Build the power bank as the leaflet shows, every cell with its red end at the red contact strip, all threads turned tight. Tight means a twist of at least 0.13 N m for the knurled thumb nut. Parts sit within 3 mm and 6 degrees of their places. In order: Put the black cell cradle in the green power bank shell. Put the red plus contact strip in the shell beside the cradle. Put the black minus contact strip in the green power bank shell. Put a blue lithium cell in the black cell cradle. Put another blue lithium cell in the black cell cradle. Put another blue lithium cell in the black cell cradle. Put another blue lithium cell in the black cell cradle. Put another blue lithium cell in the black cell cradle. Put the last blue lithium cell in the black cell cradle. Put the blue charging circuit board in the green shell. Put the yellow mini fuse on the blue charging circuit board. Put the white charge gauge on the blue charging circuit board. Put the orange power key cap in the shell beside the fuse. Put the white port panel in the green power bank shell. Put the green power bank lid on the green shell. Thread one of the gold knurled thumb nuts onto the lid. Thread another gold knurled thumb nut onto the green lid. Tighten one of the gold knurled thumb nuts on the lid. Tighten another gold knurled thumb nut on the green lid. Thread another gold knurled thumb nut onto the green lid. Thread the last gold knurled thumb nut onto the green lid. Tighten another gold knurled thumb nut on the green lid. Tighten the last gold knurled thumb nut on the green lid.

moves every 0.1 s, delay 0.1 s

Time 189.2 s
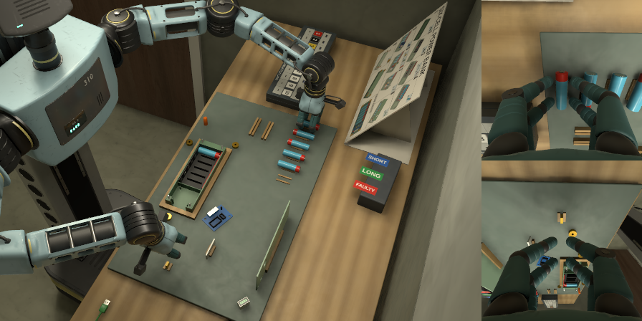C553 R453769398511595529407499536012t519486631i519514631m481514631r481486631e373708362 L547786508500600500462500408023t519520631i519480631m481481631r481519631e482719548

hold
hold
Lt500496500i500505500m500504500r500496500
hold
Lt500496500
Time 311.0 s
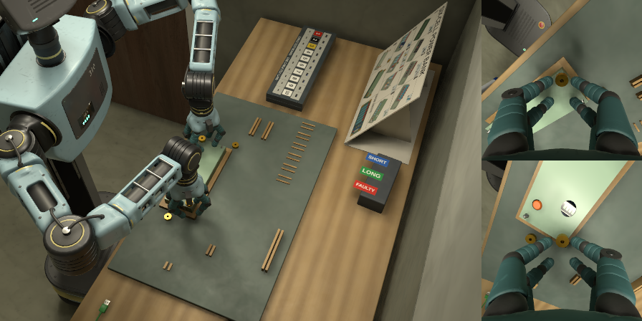C553 R464779430500600500592500538025t518479631i519521631m481520631r481480631e415718372 L472778485500600500577500564025t518521631i519480631m481480631r481520631e467702558

R500500501 L503502506500456499500
L501500503
L499500501500494500500
hold
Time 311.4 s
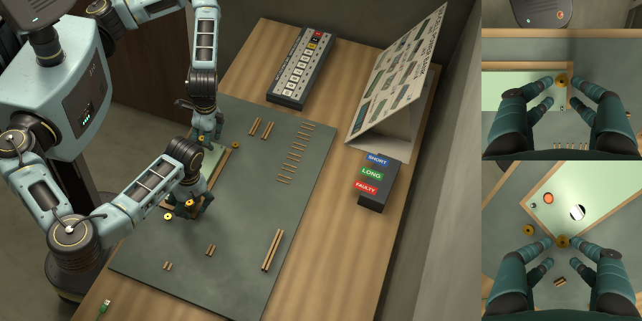C553 R464779430500600500587500549025t518479631i519521631m481520631r481480631e415718372 L473779486500600500537500593025t518521631i519480631m481480631r481520631e467702559

hold
R500499500t500504500i500495500m500495500r500504500 Lt500495500i500504500m500505500r500495500
R500499500500500499500 L499499500500501500500
Rt500504500i500495500m500495500r500504500 Lt500495500i500504500m500505500r500495500
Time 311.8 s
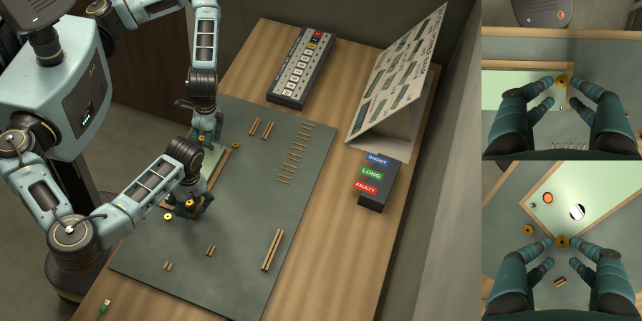C553 R465779430500600500587500549019t518482631i519518631m481517631r481482631e415718372 L473779486500600500537500593019t518517631i519482631m481483631r481517631e467702559

R499499500499501499500t500504500i500495500m500495500r500504500 L499499500500502500500t500495500i500504500m500505500r500495500
R499499500499502500500t500504500i500499500r500504500 Lt501500500i500505500
R499500500500503500500t501500500i500498499m500499500r500501500 L498499499500503500500t500497499i500504499m500504499r500496499
R498500500500509500500t500504498i500491496m500494497r500506497e499497499 L498500499500509500500t500493497i500511496m500510496r500491496
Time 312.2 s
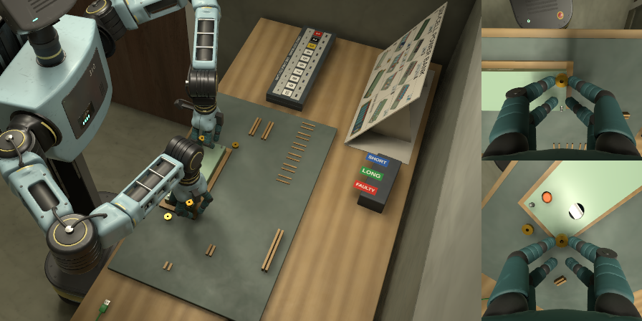C553 R465779430500600500588500547016t519484631i519516632m481513631r481486631e415718372 L473779486500600500539500592016t519516631i519484631m481487631r481513631e467702559

R497500499500518500500t500508496i500484493m500488494r500512494 L497500498500519500500t500488495i500517493m500515493r500485493
R493499499500536500500t500511495i500482492m500485492r500515493 L495500496500536500500i500516492m500513493
R490499499500552500500i500483493m500489495r500511496 L493499494500553500500t500487495i500518492m500510495r500490495
R489499501500562500500t500511496i500483493 L491499494500563500500e502503495
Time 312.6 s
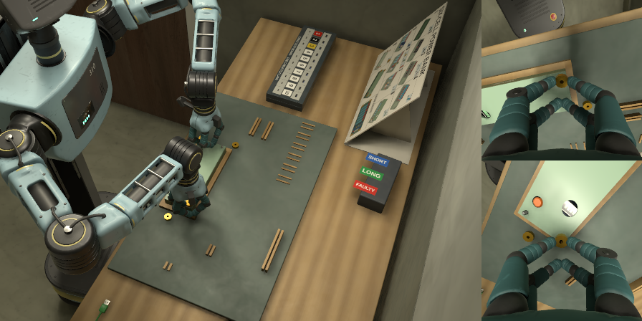C553 R463779430500600500600500500013t519485630i519514630m481505627r481494627e414718371 L471779484500600500578500562013t519515631i519486631m481495628r481506628e468703558

R489499503500566500500 L489499495500567500500i500517493e502503496
R489499505500567500500 L488499498500568500500e501502498
R490499507500567500500 L488499500500568500500e501503500
R492499508500567500500 L488499502500568501500e500502502
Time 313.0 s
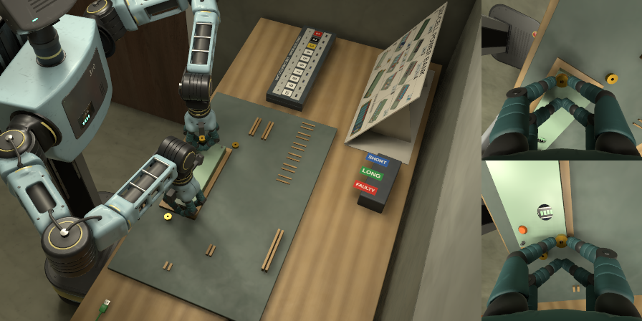C553 R459779431500600500575500434013t518485630i519514631m481506628r481494628e413718370 L468779483500600500600500493013t519514631i519485631m481495628r481506628e468704557

R493499510500567500500e504498503 L489499504500568501500
R495499511500567500500e506498505 L490499507500568500500
R497499511500566500500e508498507 L491499508500568500500
R500499511500566500500 L493499510500568500500
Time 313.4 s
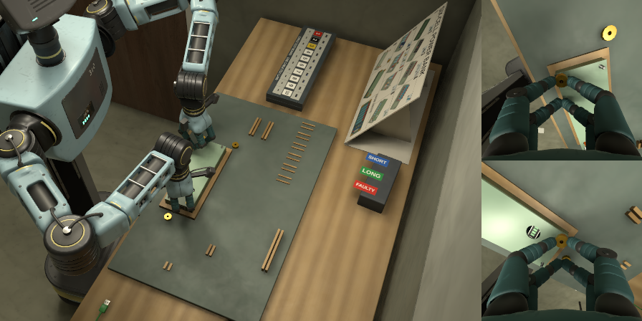C553 R458779435499600500491500400013t518485630i519514631m481506628r481494628e415718372 L464779486500600500552500415013t519514631i519485631m481495628r481506628e468704559

R502499511500567500500 L495499511500568500500
R504499510500567500500 L498499511500568500500
R506499509500567500500 L500499511500567500500e497502511
R507499507500567500500 L502499511500567500500e497501510
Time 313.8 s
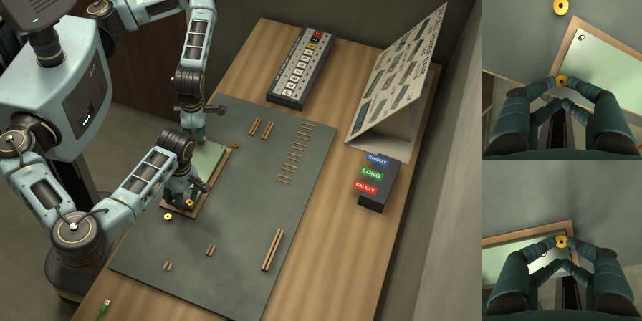C553 R459779438499600500427500431013t518485630i519514631m481506628r481494628e418718374 L464779489500600500481500402013t519514631i519485631m481495628r481506628e467707563

R508499505500567500500 L504499510500568500500i501518492e497502509
R509499503500567500500 L506499509500568500500e497502508
R510499501499566500500 L507499507500568500500
R510499499499566500500 L509499505500568500500
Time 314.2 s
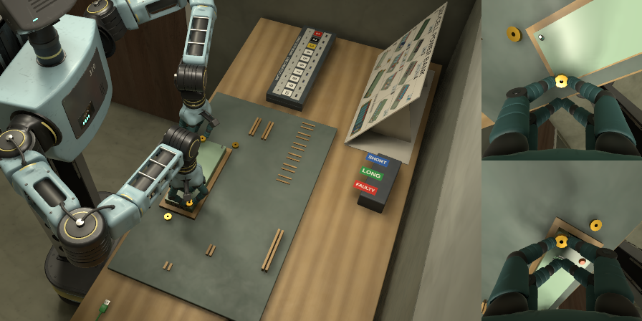C553 R463779439499600501400499508013t518485630i519514631m481506628r481494628e420718376 L466779492500600500414500449013t519514631i519485631m481495628r481506628e466707567

R509499497499566500500 L509499503500568500500
R507499494500567499500e500498501 L510499500500568500500
R506499492500567499500 L509499498500568500500e502503496
R504499491500567499500 L509499496500568500500e502499496
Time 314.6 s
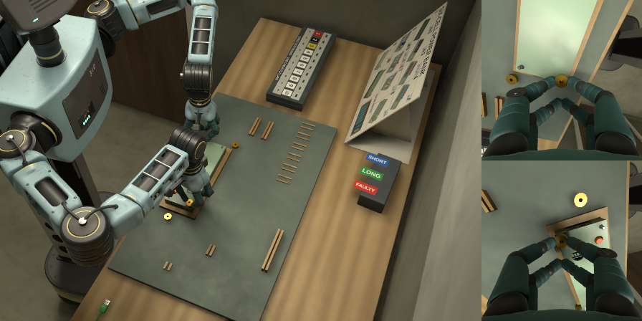C553 R466779437500600501447500585013t518485630i519514631m481506628r481494628e420718376 L470779492500600500409500540013t519514631i519485631m481495628r481506628e466709567

R503499491500567500500 L507499494500568500500
R501499490500567500500 L506499492500568500500t499489496i501519492
R499499490500563500500 L504499491500565500500
R498499493500543500500 L503499494500545500500i501518492
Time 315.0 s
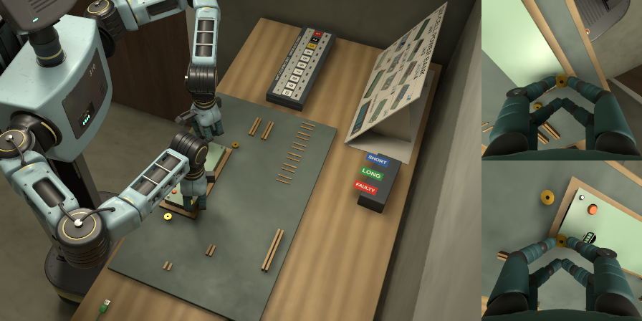C553 R467779434501600500516499599013t518485630i519514631m481506628r481494628e418718374 L473779490500600500459500591013t518514631i519485631m481495628r481506628e467709565

R498499497500522500500
hold
L499499500499501500500
hold
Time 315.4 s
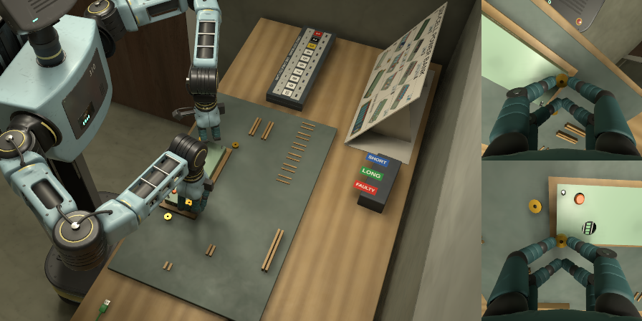C553 R467779433501600500535499594013t518485630i519514631m481506628r481494628e418718374 L473779489500600500477500597013t518514631i519485631m481495628r481506628e467710564

hold
R500499501500497500500t500508497i500487495m500494497r500506497 L498499501500497500500t500491497i501514494m500507497r500493497
R500499502500493501500t500503499i500496498m500498499r500502499 L498499501500493500500t500497499i500505498m500502499r500498499
R500498503500483501500t500499500i500501500m500501500r500499500 L498498503500484500500t500501500i500499500m500499500r500501500
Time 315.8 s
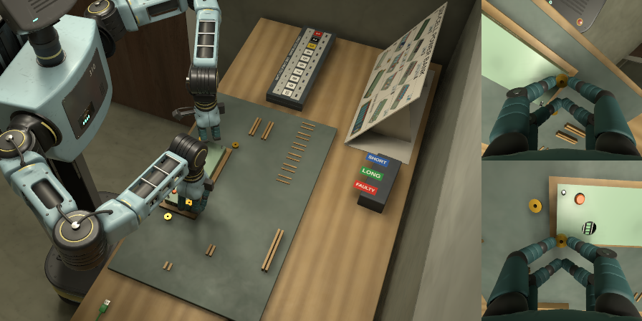C553 R467779433500600500531500595014t518485630i519515631m481506628r481494628e418718374 L473779489500600500474500597014t518515631i519485631m481494628r481506628e467710564

R499498505500473500500t500497500i500503500m500503500r500497500 L498498504500473500500t500503500i500497500m500497500r500503500
R498497508500456500500t500496500i500504500m500504500r500496500 L496497506500456500500t500505500i500495500m500495500r500505500e498496503
R497498510500442500500 L494497508500442500500t500505500i500494500m500490502r500509502e497494505
R496498510500433500500 L491498508500433500500i500497500m500490502r500509502e497496505
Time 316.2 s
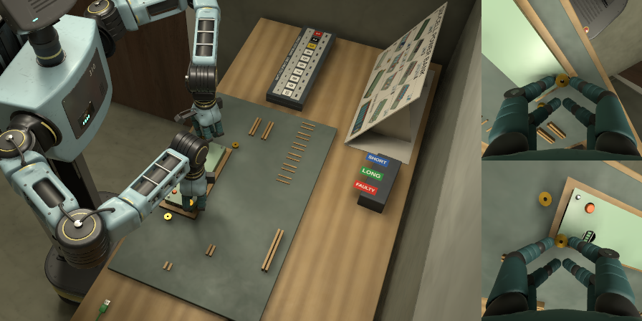C553 R467778435500600500483500599022t519480630i519518631m481510628r481490628e420718375 L472778491500600500432500574023t518520631i519480631m481489629r481512629e466709566

R494499510500430500500t500500501m500507502r500493502 L490499506500430500500t501501500m500492502r500508502e498498505
R492499509500429500500i500501500m500508502r500492502 L489500503500430500500m500495501e499498501
R490500507500429499500i500501500m500508502r500492502 L488500501500430500500m500497501r500504501e499495501
R489500504500429499500t500499500m500506502r500495502 L488500499500429500500t500499500m500498501
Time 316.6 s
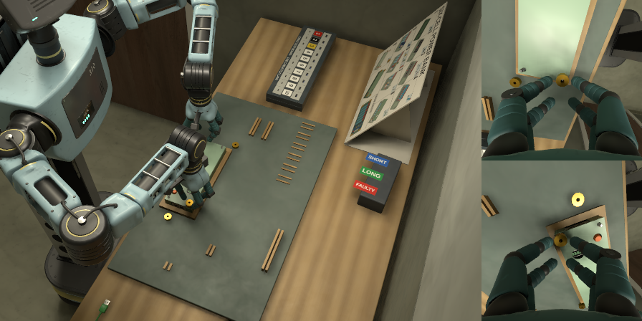C553 R465778439500600500414500550023t519480631i519520631m481517630r481483630e421718376 L468778493500600500400500496026t519521631i519479631m481481631r481519631e466708567

R488499502500429500500i500501500r500497501 L489499497500429500500
R488499500500429500500r500498501 L490499494500429500500m500499500
R488500498500429500500e495497496 L491499492500430500500
R490500495500429500500 L493500491500430500500
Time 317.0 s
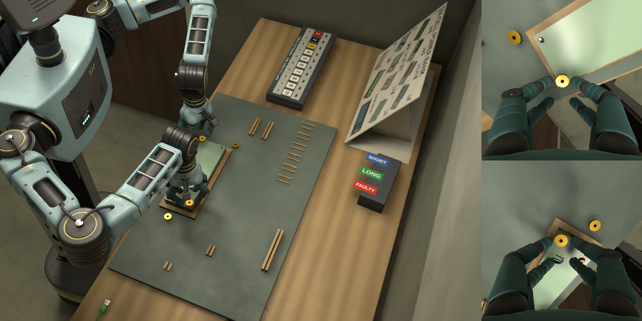C553 R461778439500600500406500465025t519479631i519520631m481520631r481480631e419718375 L465778491500600500440500420025t519520631i519479631m481480631r481520631e466707565

R490500493500429500500 L495500490500429500500e503493487
R492499492500429500500 L498500489500429500500
R494499490500429500500 L500499489500429499500
R497499489500429500500 L502499490500430499500
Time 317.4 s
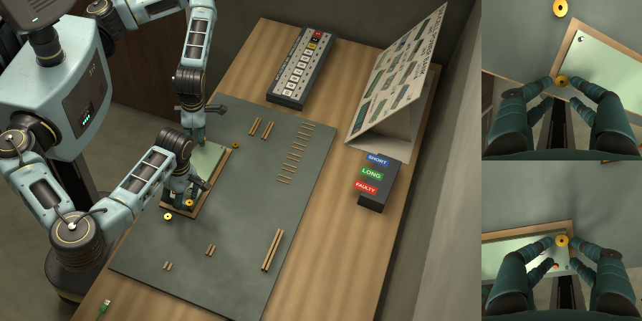C553 R458778435500600500479500402025t519479631i519521631m481520631r481480631e416718372 L464778486500600500534500406025t519520631i519479631m481480631r481520631e467705561

R499500489500429500500 L505499491500430500500
R501500490500429500500e494498496 L507500492500430500500e502496490
R504500490500429500500 L508500494500429500500e501495492
R506499491500429500500 L509499496500429499500e501496494
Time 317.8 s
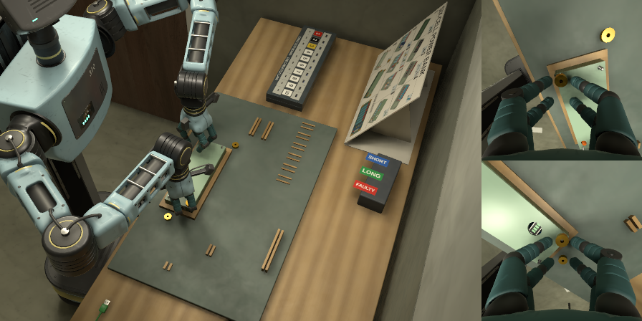C553 R459778432500600500553500415025t519479631i519521631m481520631r481480631e413717370 L467778484500600500590500455025t519520631i519479631m481480631r481520631e468703558

R507499493500429500500 L510499499500429499500e500496497
R509499496500429500500 L510499501500430500500e499495499
R510500498500429500500 L510500504500430500500
R511501500500429500500 L509501506500430500500
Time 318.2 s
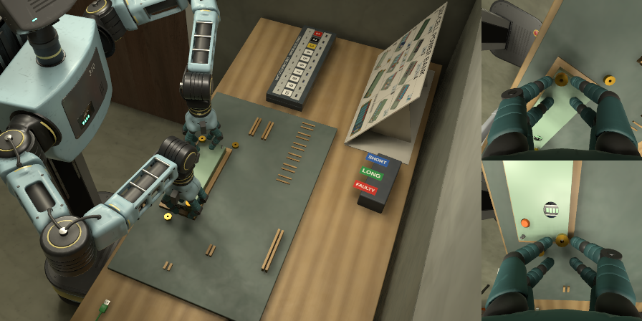C553 R462778430500600500599500487025t519479631i519521631m481520631r481480631e414717371 L470778484500600500591500541025t519520631i519479631m481480631r481520631e468702557

R509502502500433500500 L508502507500433499500
R506502502500454500500 L505502506500454499500
R502501502500477499500 L502501503500477500500
L499500501500493500500
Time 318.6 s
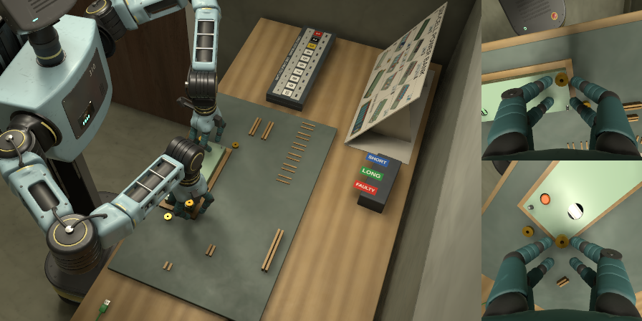C553 R465779430500600500588500548025t519479631i519521631m481520631r481480631e416718372 L473779486500600500551500586025t519520631i519479631m481480631r481520631e467701558

hold
R499499500500500500500
hold
hold
Rt500505500i500495500m500495500r500505500 L499500501500501500500t500495500i500505500m500505500r500495500
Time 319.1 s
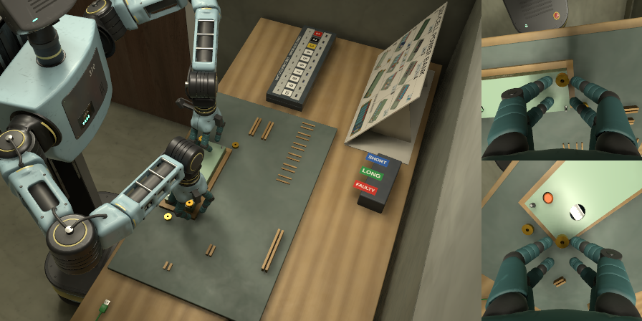C553 R465779430500600500587500549025t519479631i519521631m481520631r481480631e415718372 L473779486500600500549500587025t519520631i519479631m481480631r481520631e467701558

R500499500500501500500
Rt500505500m500495500r500505500 L499500501499502500500t500495500i500505500r500495500
R500499500499502500500t500505500i500495500m500495500r500505500 Lt500495500i500505500m500505500r500495500
Rt500502499i500498499m500498499r500503499 L499499500499502499500t500497499i500503499m500503499r500497499
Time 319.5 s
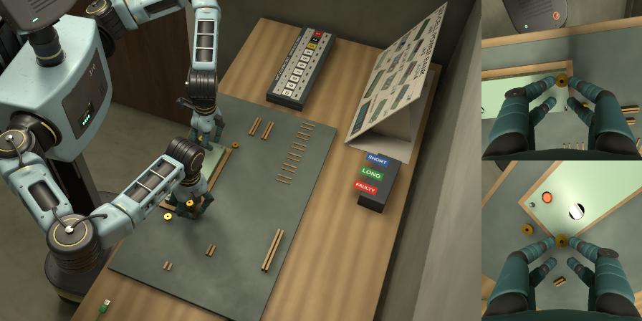C553 R465779430500600500588500548016t519484632i519516631m481515631r481485631e416718372 L473779486500600500551500586016t519515632i519483631m481485631r481515631e467702559

R499500500500503500500t500506498i500491497m500492497r500508497 L498499500500503499500t500494497i500510496m500509497r500492497
R498500500500509500500t500510496i500485494m500486494r500514494 L498500499500509500500t500490495i500516493m500514494r500487494
R496500499500519500500t500512495i500483493m500485493r500514493 L497500498500519500500t500489495i500518492m500514493r500486493
R493499499500536499500t500513495i500482493m500489495r500511495 L494499496500537500500t500488495i500518492m500510495
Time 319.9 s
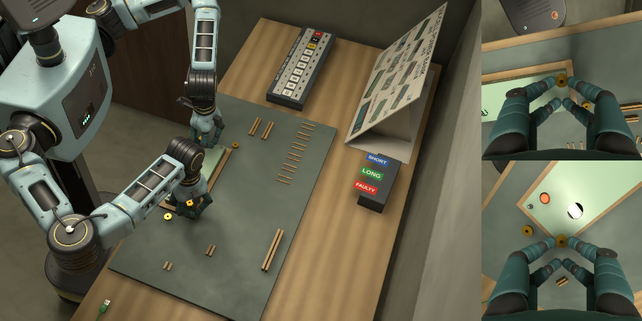C553 R464779430500600500594501533013t518485631i519515631m481506628r481494628e415718372 L472779485500600499564500577013t519514630i519485631m481494627r481506627e467702559

R491499499500552499500e495497497 L492499495500555500500r500492497e502502494
R489499501500562500500 L489499495500567500500r500492497e502502495
R489499502500566500500i500482492 L488499497500571500500e502504497
R489500505500566500500 L488499500500572500500e501504499
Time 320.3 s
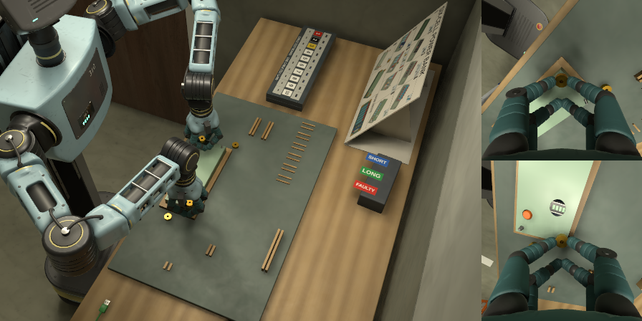C553 R461779430500600500595500469013t518486631i519515631m481506628r481494628e414717371 L469779483500600499598500518013t519514630i519485631m481494627r481506628e468703557

R490499507500567500500 L488499502500572500500e501505501
R492499508500567500500 L489499505500571500500e500505504
R493499509500567500500 L489499507500571500500e499503506
R496500510500567500500 L491499509500571500500
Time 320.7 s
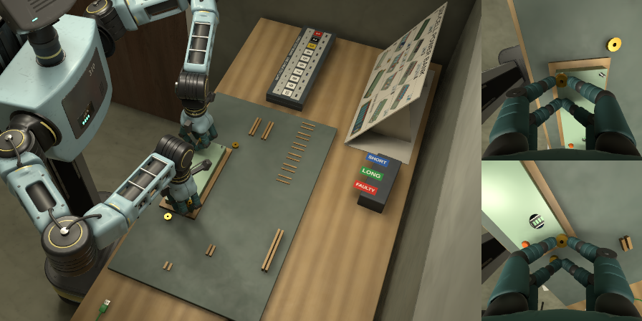C553 R458779432500600500541500409013t518486631i519515631m481506628r481494628e414718371 L466779485500600499576500435013t519514630i519485631m481494627r481506628e468704559

R497499511500567500500 L493499511500572500500
R500499511500567500500 L496499512500572500500
R502499511500567500500 L498499512500572500500
R504499510500567500500 L501499512500572500500e497503510
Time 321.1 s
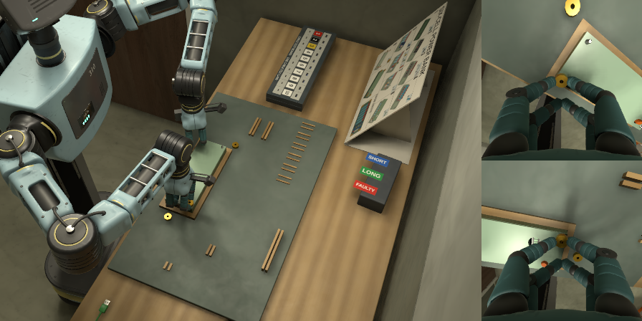C553 R458779436500600500461500408013t518486631i519515631m481506628r481494628e417718373 L464779488499600500496500400013t519514630i519485631m481494627r481506628e467706563

R506499508500567500500 L503499511501572500500e497500510
R507499507500566500500e508498507 L505499510500572500500e497501508
R508499505500566499500 L507499508500572500500e498504508
R509499503500567499500 L509499506500571500500e498502507
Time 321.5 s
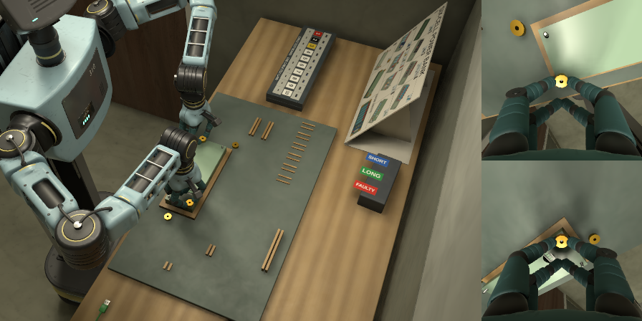C553 R461779439500600500406500467013t518486631i519515631m481506628r481494628e419718375 L466779492500600501419500441013t519514630i519485631m481494627r481506628e466707566

R509499501500567500500 L510499504500571500500
R509499499500567500500 L510499501500572500500
R509499497500566500500 L510499499500572500500
R508499494499567500500 L510499496500572500500e502501497
